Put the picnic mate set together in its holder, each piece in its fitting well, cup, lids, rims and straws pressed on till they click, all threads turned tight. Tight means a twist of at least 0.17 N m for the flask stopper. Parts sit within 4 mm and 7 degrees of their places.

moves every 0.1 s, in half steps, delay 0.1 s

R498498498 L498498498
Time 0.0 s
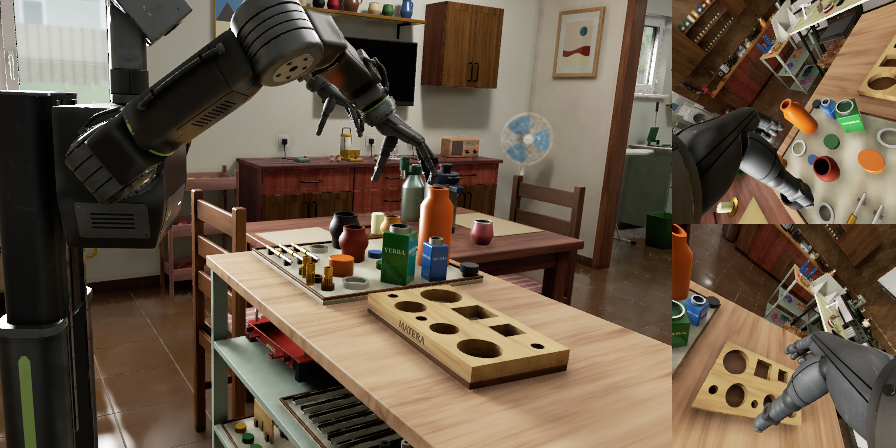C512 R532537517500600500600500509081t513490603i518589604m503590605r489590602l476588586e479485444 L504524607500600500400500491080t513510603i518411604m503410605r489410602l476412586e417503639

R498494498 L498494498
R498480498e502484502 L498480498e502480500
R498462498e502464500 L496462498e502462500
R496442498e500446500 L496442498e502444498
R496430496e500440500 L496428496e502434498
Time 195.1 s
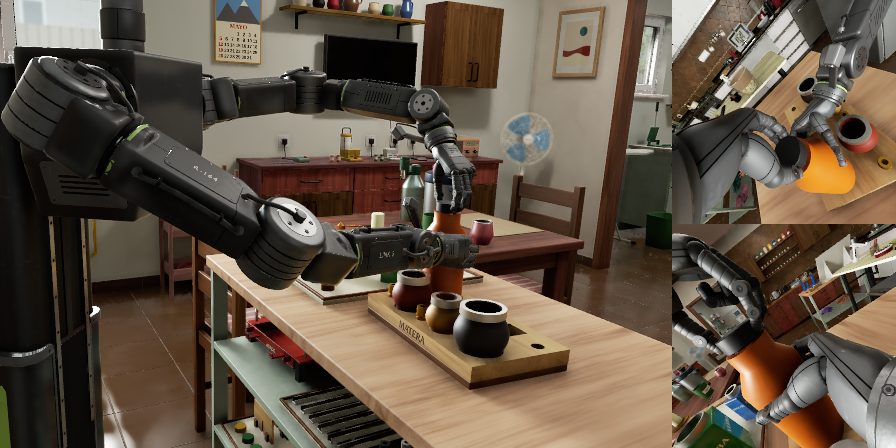C512 R557571530501526597600502498075t513495605i518582606m504582606r490582603l476589585e482549435 L557551532501600502459499591036t513485604i520435605m505436605r491465548l482465543e483501587

L496500496500600502500
L496498496500574502500
L496498496500546502500
hold
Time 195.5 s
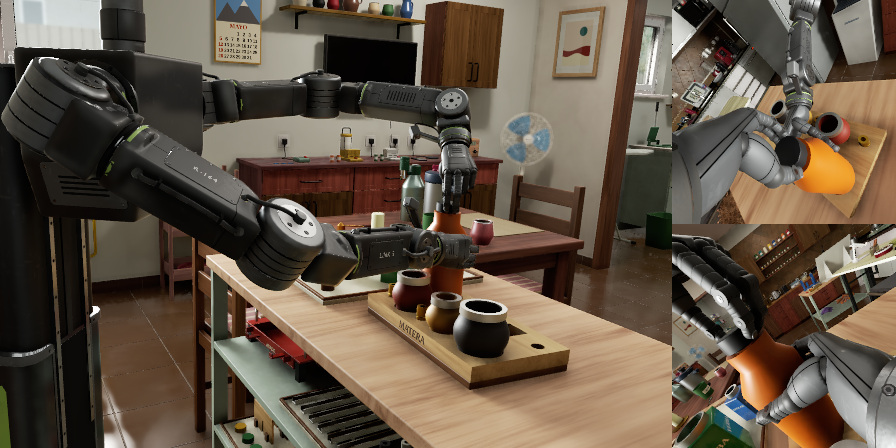C512 R557571530501526597600502498075t513495605i518582606m504582606r490582603l476589585e482549435 L557551532501600501509499600036t513485604i520435605m505436605r491465547l482465543e492502578

L496498498
hold
hold
Lt502471491i499516497m500514496r500499499
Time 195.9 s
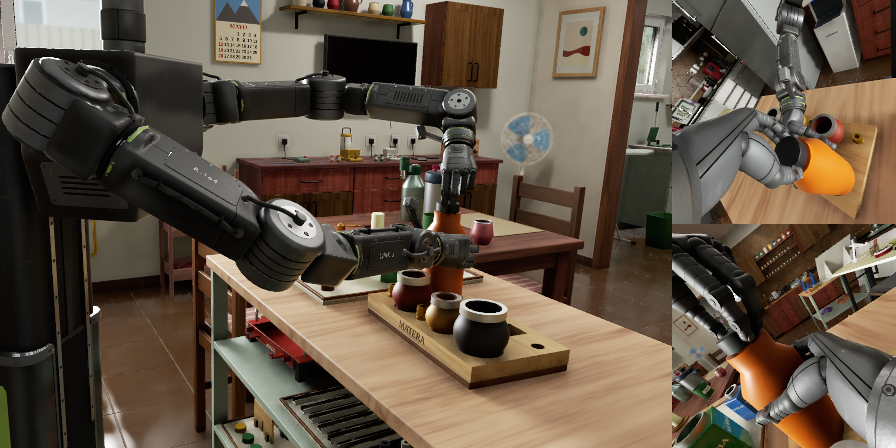C512 R557571530501526597600502498075t513495605i518582606m504582606r490582603l476589585e482550435 L557551532501600501518499598036t513485604i520436605m505436605r491465547l482465543e493503576

L496500498502498500500t500490498i500505499m500505499r500499500
Lt500501500i500499500m500499500r500501500
Li499498500r500501500
L498498500500498500500t501501500i499498500m500498500
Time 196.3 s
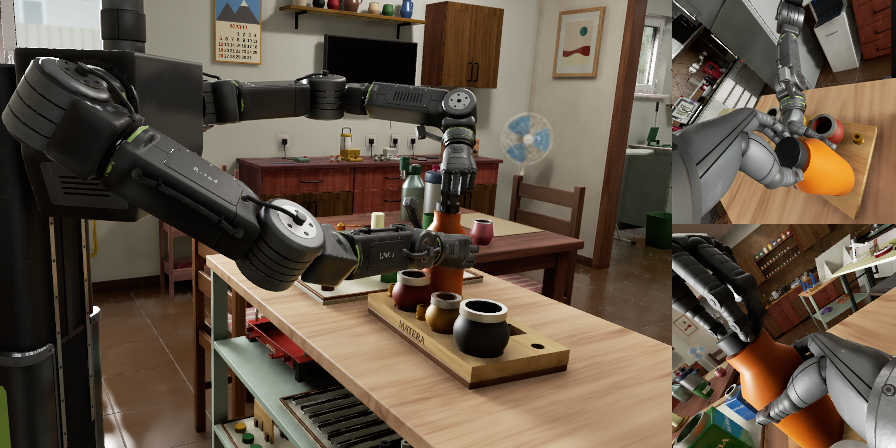C512 R557571530501526597600502498075t513495605i518582606m504582606r490582603l476589585e482550435 L557551531501600501517499599040t512488605i520434605m505435605r492465547l482465543e493503576

Rt498531501i499482502m499490500r500493501 L498498500500494500500t501501500i500497500m500498500
L498498498500478500500t501505499i500495500m500494500r500500501l500500501
L496498498500458500500t500506500i500494500m501492500r500500503l501502502
L496498498500426498500t500504500i500497500m501495500r500501503l500501504
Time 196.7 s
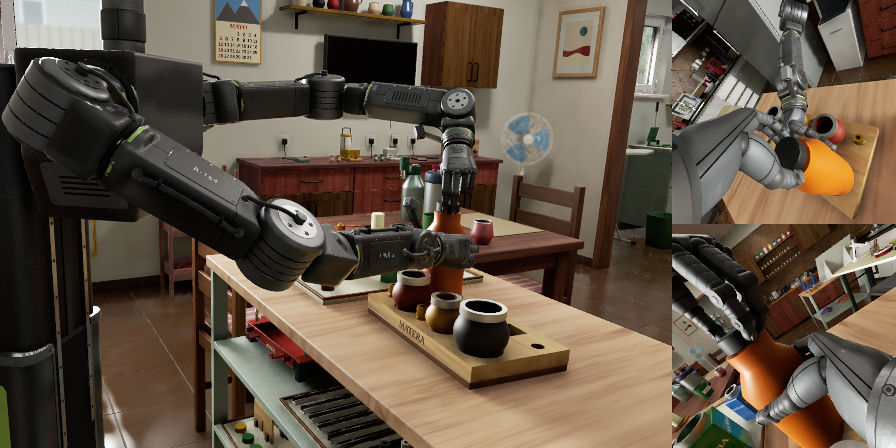C512 R557571530501526597600501498075t513495605i518583606m504582606r490582603l476589585e482550435 L557551532500600501512499599047t513490604i520431605m505431605r492465548l482465543e493503576

L496498498500398498500i501500500m501500500r500501505l500501503e443476562
L496498498498380498500t500499500i500502500
L496498498498370496500r500500503l500500503
L496498496496368496500r500499503
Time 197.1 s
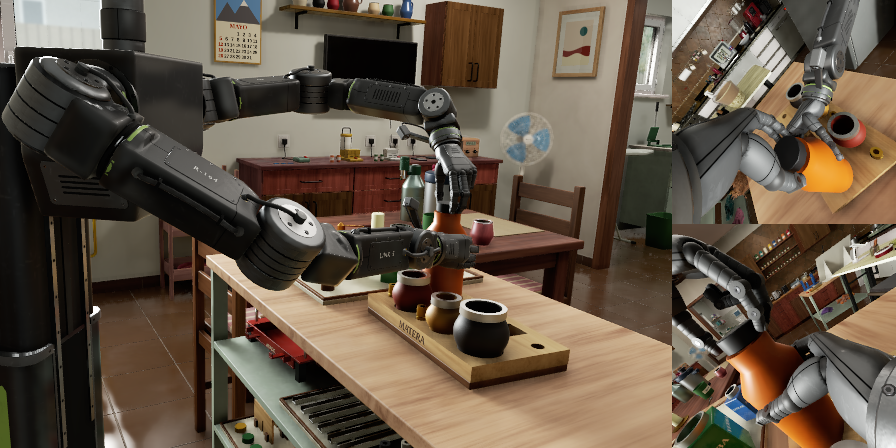C512 R557571530501526597600501498075t513495605i518583606m504582606r490582603l476589585e482549435 L557552532500600503462497592051t513493604i520429605m506429605r492466553l482467547e485500585

L496498494496368496500r500500502
L496496494494368496500r500500502l500500501e490468501
L496496494496366496500
L500494496496366494500
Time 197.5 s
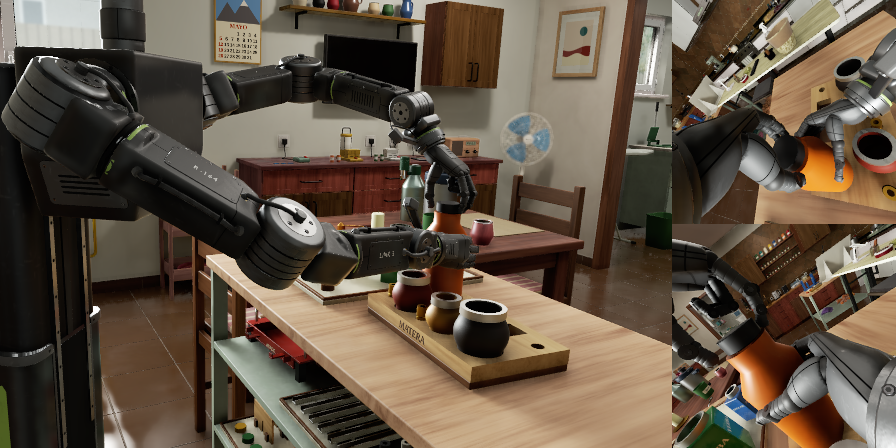C512 R557571530501526597600501498075t513495605i518583606m504582606r490582603l476589585e482549435 L556552532499600503412498547050t513492604i520430605m506429605r492466555l482467549e480494589

L502496496498364494500l501500501
L502494498498364494500e554468432
L502496498500370494500
L500496500502402494500
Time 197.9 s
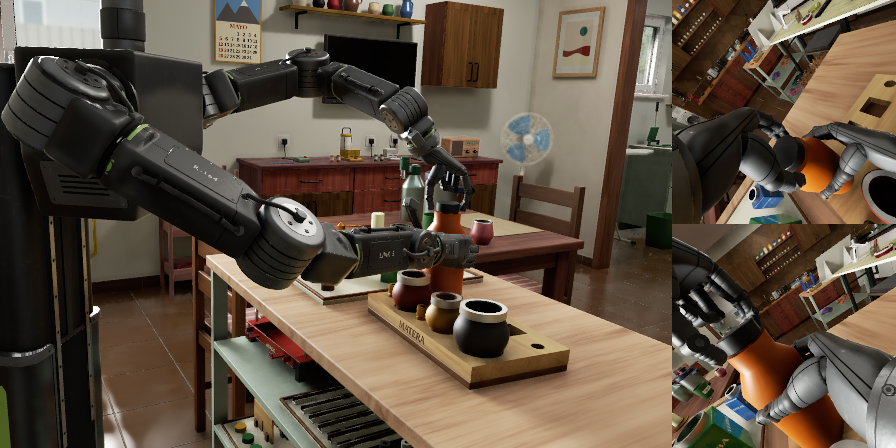C512 R557571530501526597600501498075t513495605i518583606m504582606r490582603l476589585e482549435 L556552531499600500404499471050t513492604i520430605m506429605r492466556l482467550e486489581

L500496500502440496500
hold
L498498500
hold
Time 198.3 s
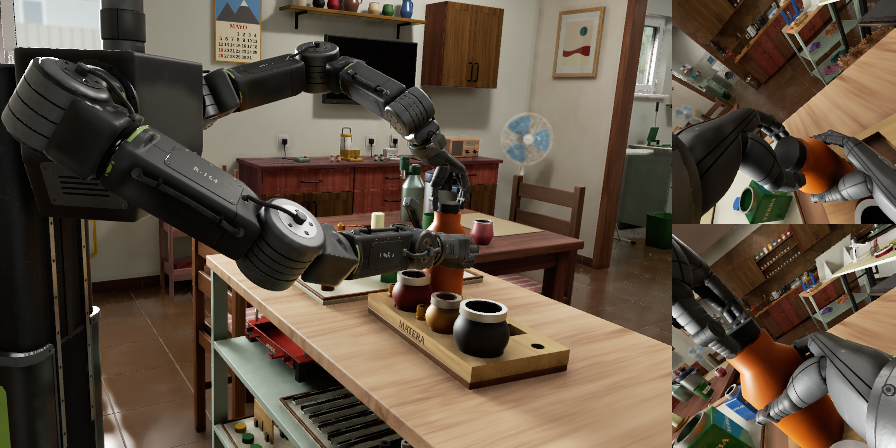C512 R557571530501526597600501498075t513495605i518583606m504582606r490582603l476589585e482549435 L556551531501600501415501447050t513492604i520430605m506429605r492466556l482467550e489487576

hold
Lt500497500i500503500m500503500
Lt500494500i500505500m500505500
L498498500500502500500i500505500
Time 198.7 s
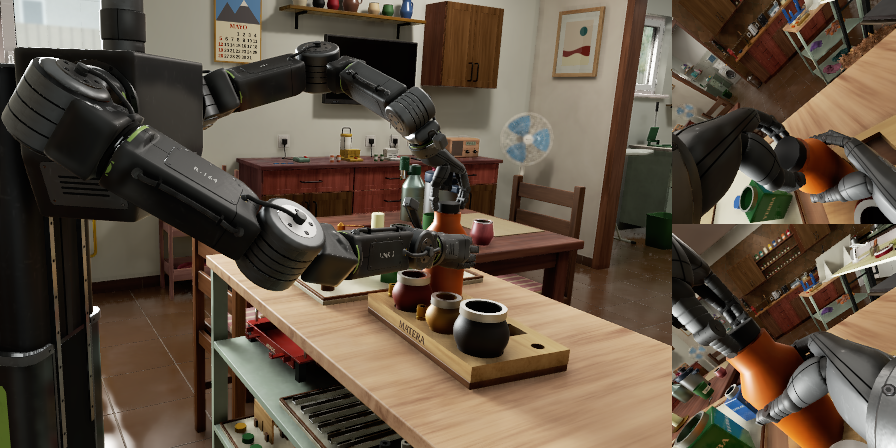C512 R557571530501526597600501498075t513495605i518583606m504582606r490582603l476589585e482549435 L557551531501600501415501447047t513491604i520431605m506430605r492466556l482467550e490487576

Lt499495500i500505500m500505500
Lt499496500i500499500m500505500
L498500498500504500500t499500500i500501500m500501500
L498500498500510500500t501486498i499508499m499506498r500500498l500500499
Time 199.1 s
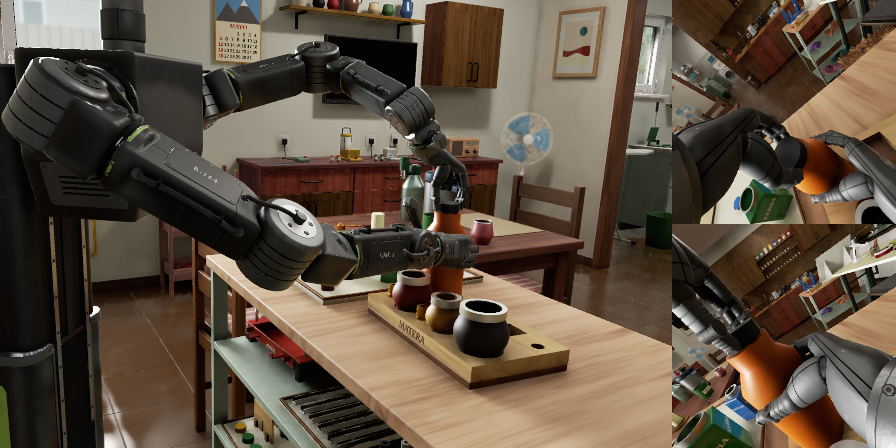C512 R557571530501526597600501498075t513495605i518583606m504582606r490582603l476589585e482550435 L557551531501600501415501448040t513487604i520433605m506434606r492466556l482467550e489487576

L498500498500518500500t502471492i499515497m499513496l500500498e493496507
L498498498500528500500t504462486i498519495m499518493r500500497
L496498498502540500500t503464486m500518494l500500498
Rt496531501m500489500 L498498498502554500500t503463486i498521495m500519494r500500498l501500498
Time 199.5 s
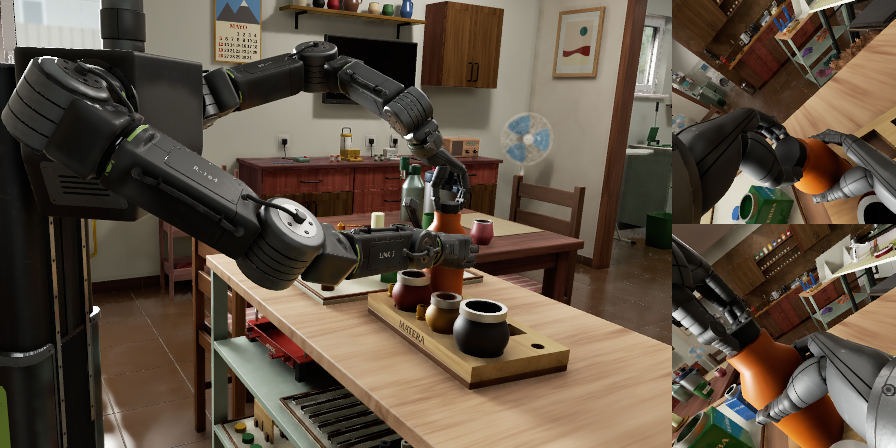C512 R557571530501526597600501498075t513495605i518583606m504582606r490582603l476589585e482549435 L557551531501600501410501456036t513484604i520435605m505436605r492466553l482467548e489487577

L498498498500566500500r500500498
L498500500500578500500r500500498l500500498e466532547
L498500500500590500500t504463485r500500498l500500498
L498500500500596500500
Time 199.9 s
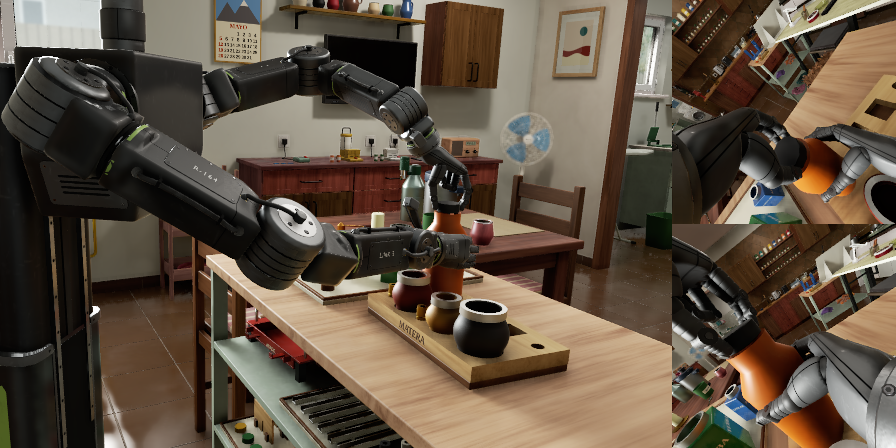C512 R557571530501526597600501498075t513495605i518583606m504582606r490582603l476589585e482549435 L557552531500600501400500495036t512484604i520436605m505435605r492466551l482467546e483491585

L498500500500600500500r500500498l500500498
L498500500500602500500
L498500498500602500500
L500500498500604500500r500499498l500499499
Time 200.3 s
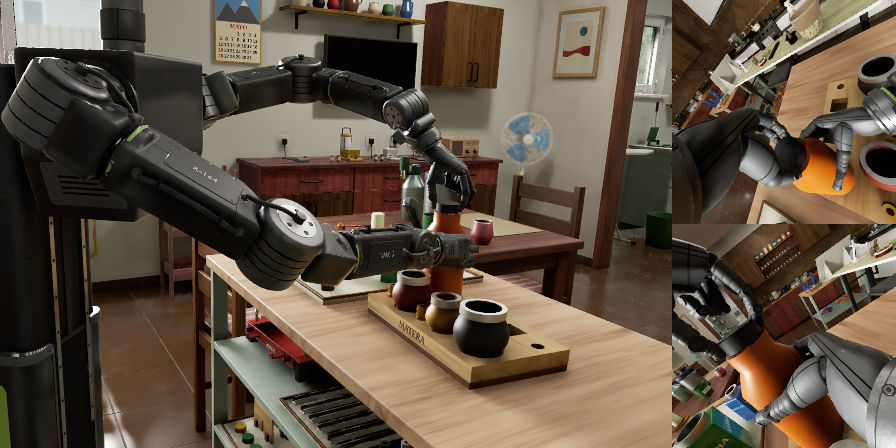C512 R557571530501526597600501498075t513494605i518582606m504582606r490582603l476589585e482549435 L556552532500600502411499546036t512484604i520435605m505435605r492466549l482467544e479495589

L500500498500604500500
L500500498500604500500
L498500498500604500500
L498500498500604502500t501463485r499499499l500499500e545526460
